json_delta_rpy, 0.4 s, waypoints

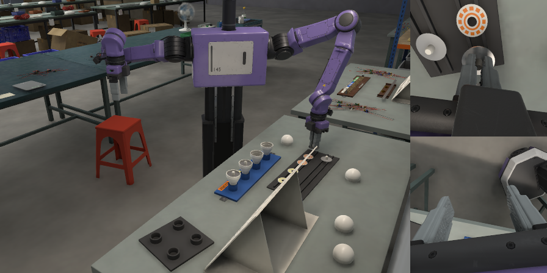R 310 -469 328, 0 0 -100, -97 24 0, 75. L 302 364 59, 1 0 -100, -92 -40 -1, 11. Base. Camera 1653 -230 770, -90 7 -43, 8 100 -1

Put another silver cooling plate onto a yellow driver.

{"right": {"position": {"x": 0.2, "y": -0.6, "z": -0.2}}, "left": {"position": {"x": 62.0, "y": -148.9, "z": 50.3}, "rotation": {"roll": -0.2, "pitch": 0.3, "yaw": -0.1}, "grip": 0.08}, "base": {"forward": -0.1, "left": 0.0, "turn_left": 0.0}}
